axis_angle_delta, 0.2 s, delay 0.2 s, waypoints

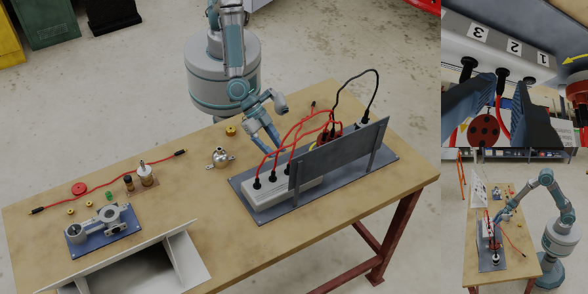R 633 -190 120, 69 18 -70, -13 98 12, 25. Base. Camera 1378 -853 1212, -59 34 -73, 56 83 -6

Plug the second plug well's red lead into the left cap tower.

position: -3.7 2.3 1.8; rotation: 0.83 0.38 -0.41 12.1
base: 0.0 0.0 0.0
